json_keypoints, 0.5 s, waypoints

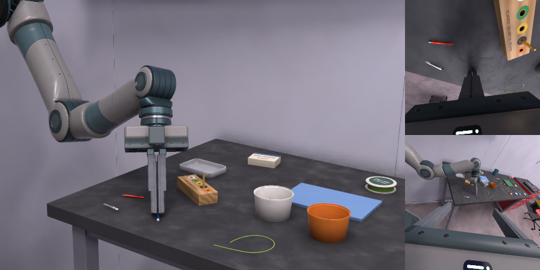R 501 -302 277, 52 67 -53, 86 -44 27, 128. L 777 -7 16, 32 -35 -88, 74 67 0, 3. Camera 1570 -933 519, -57 77 -28, 80 60 1
{"right": {"points": [439.0, -383.0, 341.0, 437.6, -270.0, 256.7, 564.1, -335.0, 297.3]}, "left": {"points": [739.2, 35.6, 122.1, 785.4, 1.1, 16.2, 768.6, -14.1, 16.3]}}

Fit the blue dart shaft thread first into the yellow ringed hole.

{"right": {"points": [439.4, -382.6, 341.1, 438.1, -269.6, 256.8, 564.6, -334.7, 297.4]}, "left": {"points": [713.3, 82.6, 155.7, 775.0, 29.7, 66.9, 759.3, 17.4, 65.6]}}
